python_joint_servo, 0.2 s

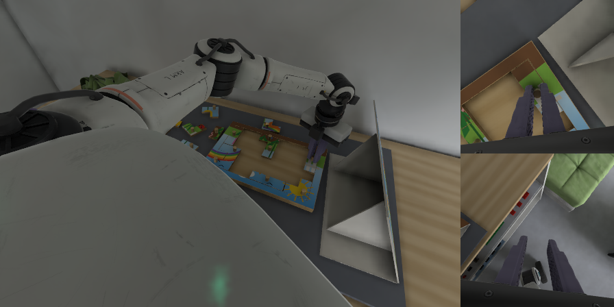R joints 102 63 -73 132 -82 109 98, 360 -271 305, 22 -12 -97, -49 -87 0, 34. L joints 82 34 -101 59 -91 67 30, 615 299 43, 12 1 -99, 6 -100 0, 12. Torso joints 380. Base. Head 55 47. Camera 116 65 569, 39 56 -73, 82 -57 0
right.servo_j([1.781, 1.097, -1.277, 2.300, -1.425, 1.897, 1.713])
right.gripper.move(0.034)
left.servo_j([1.435, 0.596, -1.769, 1.025, -1.590, 1.173, 0.519])
left.gripper.move(0.012)
torso.move(0.380)
base.move(0.000, 0.000, 0.000)
head.move(0.961, 0.819)

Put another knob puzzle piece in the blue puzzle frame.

left.servo_j([1.435, 0.596, -1.768, 1.023, -1.589, 1.172, 0.513])
left.gripper.move(0.000)
